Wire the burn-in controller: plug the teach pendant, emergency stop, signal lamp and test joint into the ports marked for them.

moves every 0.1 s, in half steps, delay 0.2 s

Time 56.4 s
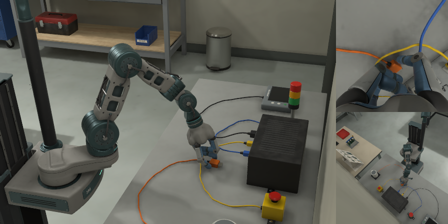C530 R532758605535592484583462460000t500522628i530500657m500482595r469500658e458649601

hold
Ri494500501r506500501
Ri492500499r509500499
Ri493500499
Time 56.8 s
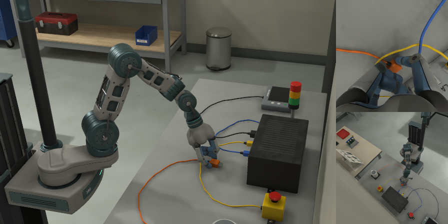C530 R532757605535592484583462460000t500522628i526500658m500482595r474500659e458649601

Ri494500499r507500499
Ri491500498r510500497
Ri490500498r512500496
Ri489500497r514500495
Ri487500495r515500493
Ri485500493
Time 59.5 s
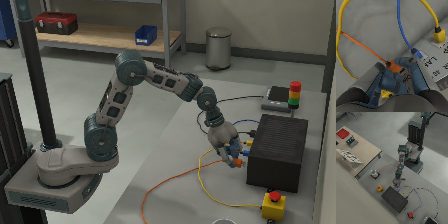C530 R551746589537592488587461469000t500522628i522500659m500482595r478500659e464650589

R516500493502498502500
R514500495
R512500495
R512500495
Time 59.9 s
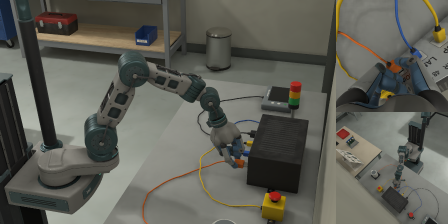C530 R553746588536593489588462470000t500522628i522500659m500482595r478500659e466651588

R512498495
R512498495
R512500495
hold
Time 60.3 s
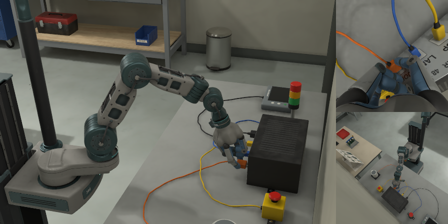C530 R555746588535593489588463470000t500522628i522500659m500482595r478500659e468652588

hold
Ri506500500r494500500
Ri507500500r493500500
Ri507500499r493500499
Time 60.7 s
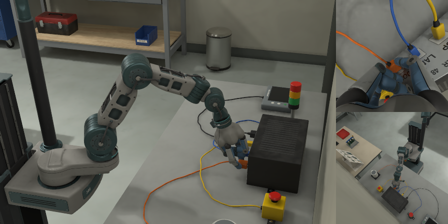C530 R556746587535593489588463470000t500522628i522500659m500482595r478500659e469653588

Ri506500500r494500500
Ri502500499r499500499
Ri500500499
hold
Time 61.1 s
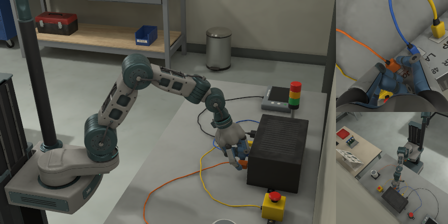C530 R556746587536593489588463470000t500522628i529500659m500482595r471500659e469653588

Ri499500499
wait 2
R490504503
R480508507498502498500
R477510509
R479508509498502500500
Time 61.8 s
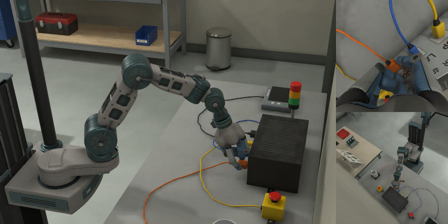C530 R556746587536593489588463470000t500522628i528500658m500482595r471500658e469653588

R486506503
R494502500
hold
hold
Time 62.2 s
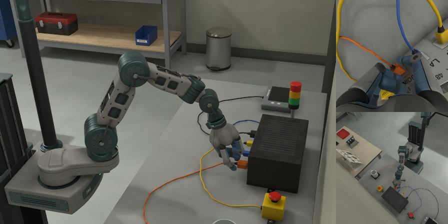C530 R552748589536592487587461469000t500522628i528500658m500482595r471500658e466651589

Ri494500501r506500501
hold
Ri494500501r506500501
Ri494500501r506500501
Ri494500500r507500500
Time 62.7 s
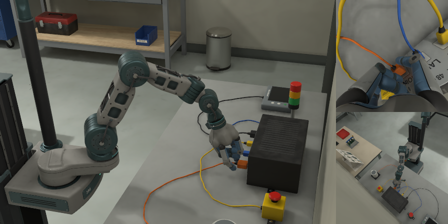C530 R551748589536592487587462469000t500522628i525500658m500482595r475500659e466651589

Ri493500500r507500500
Ri493500500r508500499
Ri492500499r508500498
hold
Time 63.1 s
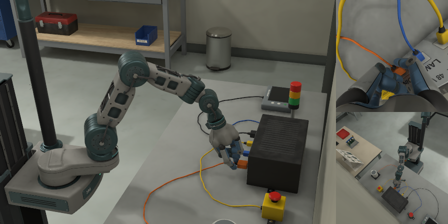C530 R551748589536592487587462469000t500522628i518500659m500482595r482500659e466651589

Ri494500498r504500499
Ri492500496r505500498
Ri489500495r508500497
Ri487500494r510500496
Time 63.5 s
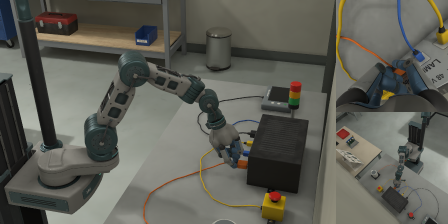C530 R551748589536592487587462469000t500522628i513500659m500482595r488500659e466651589

R502498500i487500493r512500495
R508498498i486500493r513500494
R514498495i486500492r514500492
R518496493
R521496491
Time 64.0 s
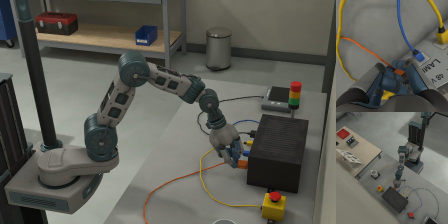C530 R552748589536593487587462469000t500522628i511500659m500482595r488500659e467652589

R523496491i497500498r504500497
R525496490i496500498r506500497
R521498491i494500497r509500496
R523496491i492500496r511500495
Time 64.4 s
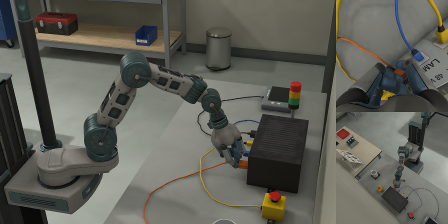C530 R553748588535593487588463469000t500522628i511500658m500482595r488500658e468653589

Ri491500496r512500495
R517496491i489500495
R510498493
R502498498
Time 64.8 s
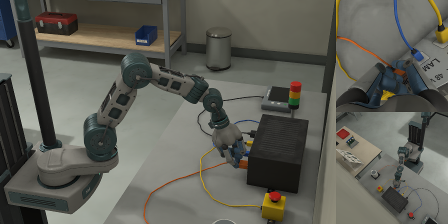C530 R553748588534593488588464469000t500522628i511500658m500482595r488500658e469653589

R496498500
R494498502i496500498r503500498
Ri493500496r505500497
Ri491500495r506500496
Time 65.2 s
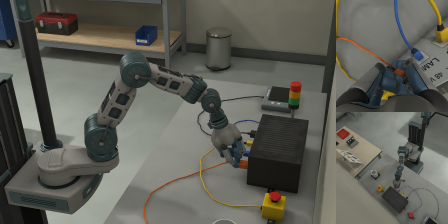C530 R553747588536593487587462469000t500522628i512500659m500482595r489500659e467652589

Ri489500494r508500495
R498500502i487500493r509500495
Ri506500500r493500500
hold
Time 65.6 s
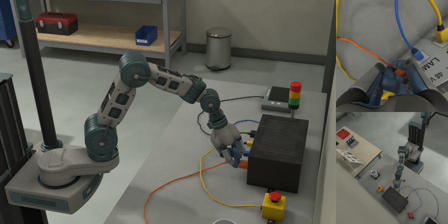C530 R553747588536592487587462469000t500522628i512500658m500482595r489500658e467652589

hold
R500498500i506500500r494500500
R500500498i506500500r494500500
Ri506500499r494500499
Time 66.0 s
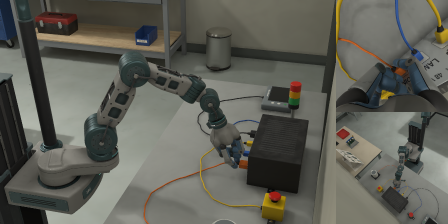C530 R552747589536592487587462469000t500522628i517500658m500482595r482500658e467652589

R500500498i506500499r494500499
Ri506500499r493500500
Ri507500500r493500500
Ri506500500
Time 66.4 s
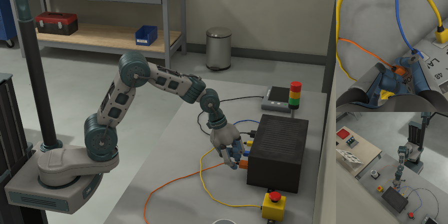C530 R552747588536592487587462469000t500522628i524500657m500482595r476500657e467652589

Rr497500500
hold
hold
R494472502
R484444507
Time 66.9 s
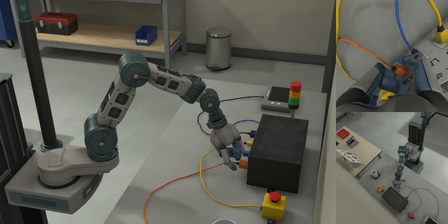C530 R552747588536592487587462469000t500522628i530500657m500482595r470500657e467652589

R469420514
R457410521
R446408529
R438414534
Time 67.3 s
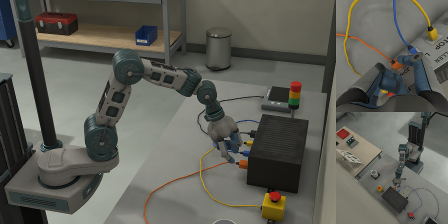C530 R549737590537592487587461469000t500522628i531500657m500482595r470500657e460648589

R434418536
R438426534
R461452522
hold
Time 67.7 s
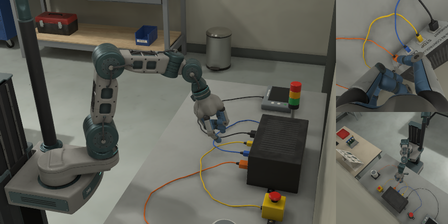C530 R537719596537592488587461469000t500522628i531500657m500482595r470500657e444643589

R500500500
hold
R498500500
R496492502t500477519i503500500m500530553r496500500
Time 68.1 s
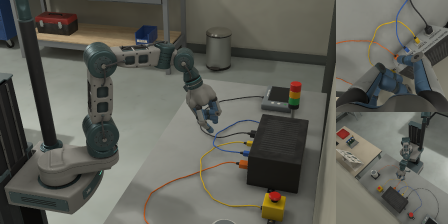C530 R532713599536592488587462469000t500522628i531500657m500482595r470500657e440643590

R488478507t500443529i515500500m500558561r485500500
R481466509t500431526i527500500m500567559r473500500
R479462509t500439510i536500500m500575544r465500500
R481462511t500446502i539500500m500559512r461500500
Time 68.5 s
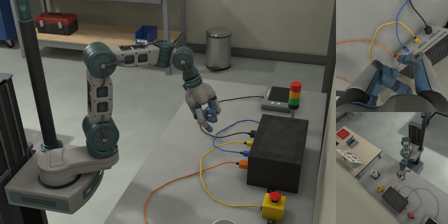C530 R531711599536592487587462469000t500497648i534500657m500484613r466500657e439643590

R483462511t500454499i540500499m500556502r460500499
R485472509t500472500i528500499
Rt500487500r484500499
Rt500494499
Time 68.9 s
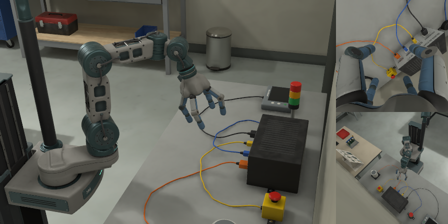C530 R526703601536592488587462469128t500423659i577500659m500569660r423500659e435642591

R502500498t500496499
hold
Rt500499500
hold
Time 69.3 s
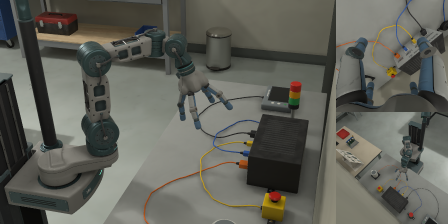C530 R525701602536592488587462469160t500407658i593500657m500593657r407500658e435642591

hold
hold
hold
hold
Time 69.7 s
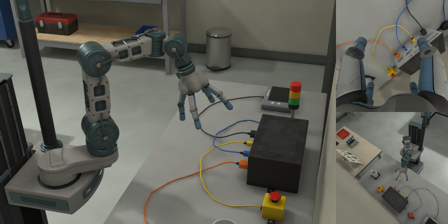C530 R525701602536592487587462469160t500406657i593500657m500593657r407500658e435642591

hold
hold
hold
hold
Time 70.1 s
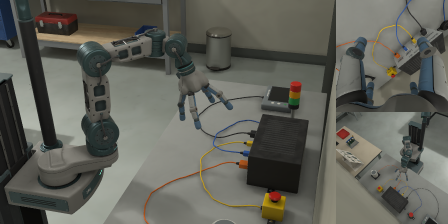C530 R525701602536592487587462469160t500406658i593500657m500593657r407500658e435642591

done
